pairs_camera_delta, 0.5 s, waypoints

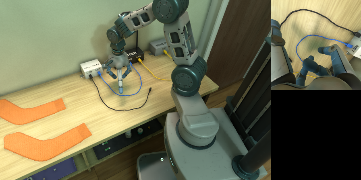R -87 -75 1045, -3 66 75, -13 -75 65, 84, tips 0 -126 135, 22 0 157, 0 -23 98, -22 0 157. Base. Camera 1551, 2 -69 -73

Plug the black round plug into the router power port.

position x=+150 y=+34 z=+10 rotation rx=-2.3 ry=+14.5 rz=+15.4 grip=-1 index index_x=+0 index_y=+0 index_z=+0 middle middle_x=+0 middle_y=+0 middle_z=+0 ring ring_x=+0 ring_y=+0 ring_z=+0 | base forward=+0 left=+0 turn_left=+0.0
